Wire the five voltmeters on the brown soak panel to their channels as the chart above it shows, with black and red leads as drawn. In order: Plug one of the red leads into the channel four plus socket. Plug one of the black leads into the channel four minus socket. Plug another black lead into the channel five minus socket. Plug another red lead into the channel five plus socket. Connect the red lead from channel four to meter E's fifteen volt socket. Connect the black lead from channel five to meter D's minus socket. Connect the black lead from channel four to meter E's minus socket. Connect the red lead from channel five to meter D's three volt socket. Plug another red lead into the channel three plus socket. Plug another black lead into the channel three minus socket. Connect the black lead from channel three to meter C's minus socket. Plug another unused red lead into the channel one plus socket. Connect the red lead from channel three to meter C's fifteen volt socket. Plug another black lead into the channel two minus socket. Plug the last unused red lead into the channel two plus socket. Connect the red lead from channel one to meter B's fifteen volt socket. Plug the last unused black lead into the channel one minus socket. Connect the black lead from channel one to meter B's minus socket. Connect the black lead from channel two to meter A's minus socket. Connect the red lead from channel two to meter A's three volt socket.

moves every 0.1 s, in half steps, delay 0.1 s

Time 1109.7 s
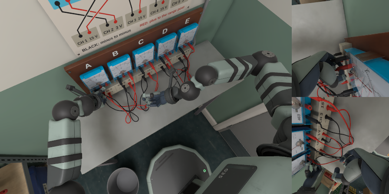C568 R495646309400505498505600505011t514523590i514556591m505536563r492534556e603614330 L452654324527538588523408533000t510471590i515453592m505462553r491464547e451606227

hold
hold
L494494506
L498496501
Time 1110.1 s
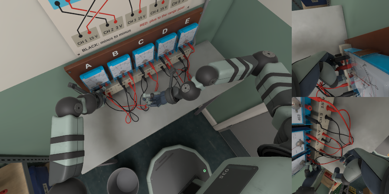C568 R495646309400505498505600505011t514523590i514556591m505536563r492534556e603614330 L452654324524542587528411535000t509471590i515453592m505462553r491464547e452605229

L496496505
L491494513
L488492519
L486490523
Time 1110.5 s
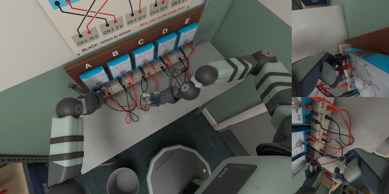C568 R495646309400505498505600505011t514523590i514556591m505536563r492534556e603614330 L452654324524542588528411535000t509471590i515453592m505462553r491464547e451605228

L482490523
L481490522
L482490521
L485490521
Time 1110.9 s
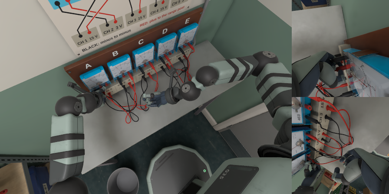C568 R495646309400505498505600505011t514523590i514556591m505536563r492534556e603614330 L451654325524542587528411535000t508470589i515453592m505462553r491464547e452604230

L486490523
L489490524
L489492524
L486494523
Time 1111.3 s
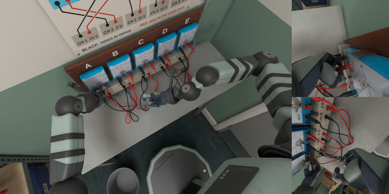C568 R495646309400505498505600505011t514523590i514556591m505536563r492534556e603614330 L451654325524542587528411536000t507470589i515453592m505462553r491464547e452604230

L485494521
L482494521
L483492522
hold
L485492521503500501500
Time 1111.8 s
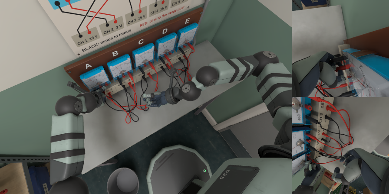C568 R495646309400505498505600505011t514523590i514556591m505536563r492534556e603614330 L451654325524542587528411535000t507470588i515453592m505462553r491464547e452604230

hold
hold
L492494510t509486493i504516489m500500501r500500501
L499496498t507493497i502507494m500501504r500501504
L505496492t505501501i500497499m500500505r500502506
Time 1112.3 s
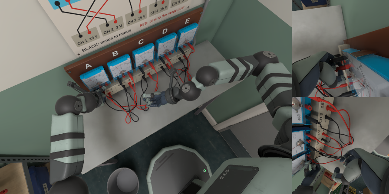C568 R495646309400505498505600505011t514523590i514556591m505536563r492534556e603614330 L451654325524542587528411535000t507470589i515453592m505462553r491464547e452604230

L507496489t504504501i499493499m500501508r500500506
L507494477t505505501i499493500m500500507r500501506
L508490464t505505501i498495500m500500506r501501506e487512472
L506488456t503502501i499497500r501501504
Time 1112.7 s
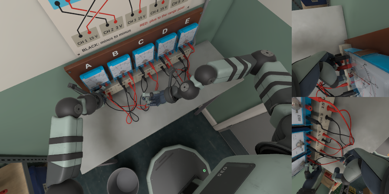C568 R494647310400505498505600505011t514523590i514556591m505536563r492534556e603614330 L452654323524541588528411535006t512473590i515447591m505464561r491465554e450605226

L504488457m500501500r500500501
L503488460i500501500m500500499r500500499
L505490464r500500498e484486470
L504494476i500502500
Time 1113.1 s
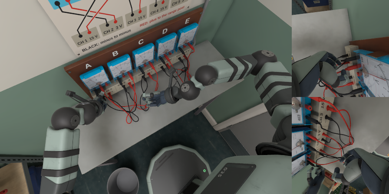C568 R495646309400505498505600505011t514523590i514556591m505536563r492534556e603614330 L453652315524541588528410534009t515475591i514444591m505464563r492466557e447607219

L503496489
hold
hold
hold
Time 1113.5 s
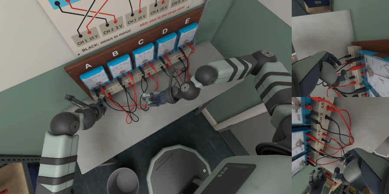C568 R495647309400505498505600505011t514523590i514556591m505536563r492534556e603614330 L453651312524541588528410534008t515475591i515446591m505463563r492466555e445605216

Lt500502503i499497505
Lt500511511i498486512
Lt500525513i497473512
Lt500529509i499473507
Lt499523502i501480500
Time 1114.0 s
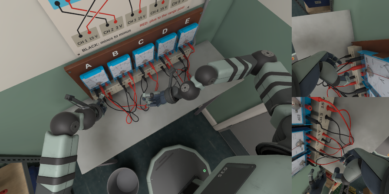C568 R495646309400505498505600505011t514523590i514556591m505536563r492534556e603614330 L453651312524541588528410534027t515487601i512431604m505463563r492466555e445605216

Lt498512499
Lt498506499
Li500499500
hold
hold
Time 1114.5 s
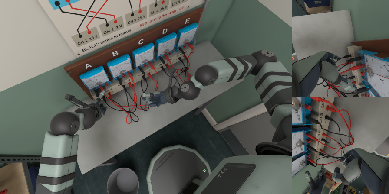C568 R495646309400505498505600505011t514523590i514556591m505536563r492534556e603614330 L453651312524541588528410534061t513511603i513410604m505463563r492466555e445605216

Lt500497501i500503501
L501498497t500494501i500506501
Lt500491501i500509501
Lt500489500i500509500
Lt500489500i500509499
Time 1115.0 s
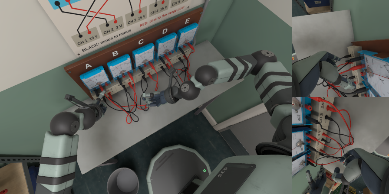C568 R495646309400505498505600505011t514523590i514556591m505536563r492534556e603614330 L453651312524541588528410534052t513505604i513418606m505463563r492466555e445605216

Lt500489500i500508499
Lt500489500i500509500
Lt500489500i500510500
Lt500490500i500511500
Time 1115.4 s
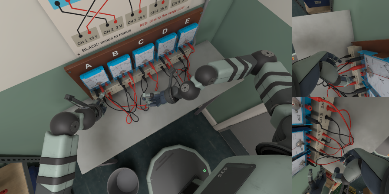C568 R495646309400505498505600505011t514523590i514556591m505536563r492534556e603614330 L453651312524541588528410534032t513491604i513429605m505463563r492466555e445605216

Lt500491500i500511500
Lt500493500i500504500
Lt500498500i500504500
hold
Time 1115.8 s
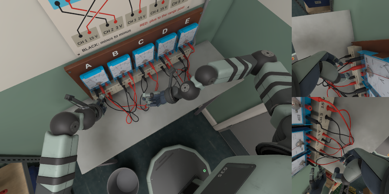C568 R495646309400505498505600505011t514523590i514556591m505536563r492534556e603614330 L453651312524541588528410534015t513480605i513441605m505463563r492466555e445605216

Lt500492498i501511498m500500498r500500499
Lt500498500i500501500m500500499r499500500
Lt500493499i500505499
Lt500503501i499496501m500500501r500500501
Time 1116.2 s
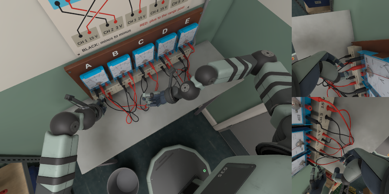C568 R495646309400505498505600505011t514523590i514556591m505536563r492534556e603614330 L453651312524541588528410534007t513475604i514448604m505463562r492466555e445605216

hold
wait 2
Li500499500
hold
L503500505
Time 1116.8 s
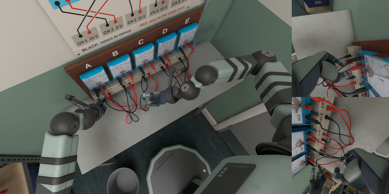C568 R495646309400505498505600505011t514523590i514556591m505536563r492534556e603614330 L453651312524541588528410534012t513478605i513444605m505463562r492466556e445605216

L505506518
L505512530
L507516533
L505512527
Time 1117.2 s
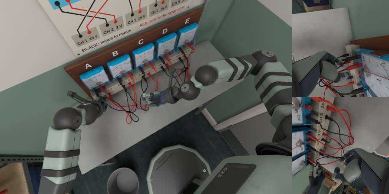C568 R495646309400505498505600505011t514523590i514556591m505536563r492534556e603614330 L454653317524541588528410534012t513478605i513444605m505463562r492466556e446605220

hold
L503498501
hold
L501498497t500496500i500503500
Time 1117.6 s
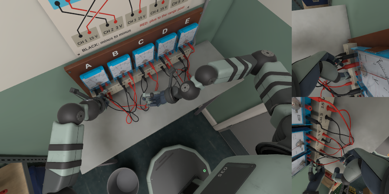C568 R495646309400505498505600505011t514523590i514556591m505536563r492534556e603614330 L454654319524541588528410534012t513478605i513444605m505463562r492466556e448605223

Lt500494500i500505500
Lt500494500i500505500
Lt500494500i501505500
Lt500495500i501505500
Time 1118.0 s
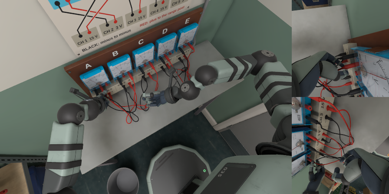C568 R495647309400505498505600505011t514523590i514556591m505536563r492534556e603614330 L454654320524541588528410534004t513473605i513448605m505463562r492466556e448605223

Lt500495500i501505500
Lt500494500i500505500
Lt500497500i500505500
L498498501t500497499i500504499
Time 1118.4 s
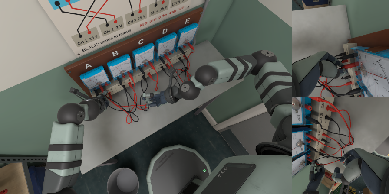C568 R495646309400505498505600505011t514523590i514556591m505536563r492534556e603614330 L454654320524541588528410534000t513468605i514454606m505463562r492466556e448605223

L497498507t501486495i502512495m500500499r500500498
L495498510t503477490i504520490m500500497
L493498511t504474487i505524487r500500497
L493496511t505474487i505525486m500500497
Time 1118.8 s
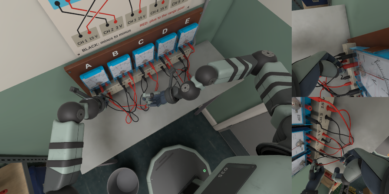C568 R495646309400505498505600505011t514523590i514556591m505536563r492534556e603614330 L454654321524542588528411535000t510462603i514458605m505463561r492466554e449605224

Lt507473485i506527483m500500497r500500498
Lr500500498
Lm500500497r500500498
R500500500 Lr500500498
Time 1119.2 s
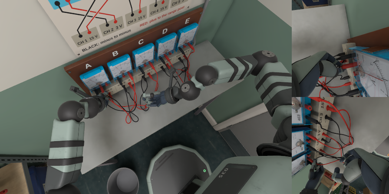C568 R495646309400505498505600505011t514523590i514556591m505536563r492534556e603614330 L454655321524542587528411535000t507459602i514460604m505463557r492466551e449605225

Lt509477487m500500497r500500498
L495494508r500500498
L496494509m500500498r500499498
Lm500500498
L496494512i505525484m500499498r500499499
L493494516r500499499
L491492523
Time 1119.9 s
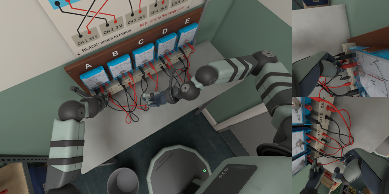C568 R495646309400505498505600505011t514523590i514556591m505536563r492534556e603614330 L454655321524542587528411536000t507458601i515460604m505462553r492465548e450605226

L489492528r500499499
L488492529
L489492528
L489492528
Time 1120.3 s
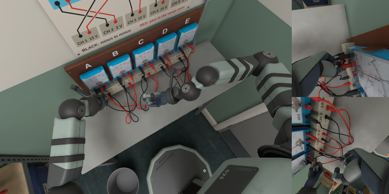C568 R495646308400505498505600505011t514523590i514556591m505536563r492534556e603614330 L454655322524543587528411536000t506456600i515460604m505462553r492464547e451604228

L488494526i505524485
L488492522t510481490
L486488516
hold
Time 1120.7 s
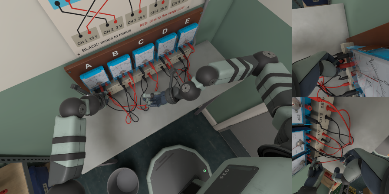C568 R495646309400505498505600505011t514523590i514556591m505536563r492534556e603614330 L454655323524543587528411536000t506454599i515463603m505462552r492464547e451604228

L487486517
L488486519
L491486520
L491488520
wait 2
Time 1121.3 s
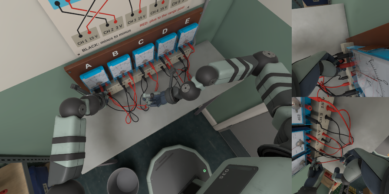C568 R495646309400505498505600505011t514523590i514556591m505536563r492534556e603614330 L454655323524543587528411536000t506454599i515463603m505462552r492464547e451604228

L498492508
L503494498
L503496498
hold
